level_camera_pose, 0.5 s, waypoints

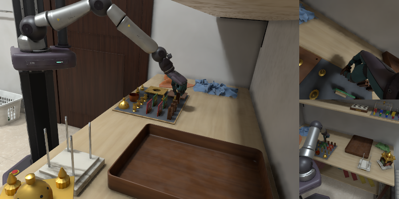R 186 379 1080, 6 99 16, 94 0 -34, 5, tips 15 32 124, 16 61 125, 6 44 64, -10 41 58, -21 40 52. Camera 472, 3 37 93, 100 -8 0
R546595520506599516594500466005t500500500i500500500m500500500r500500500l500500500

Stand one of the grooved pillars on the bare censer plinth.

R546589520506599516594500466000t502516495i502485495m500501499r499503498l500501499
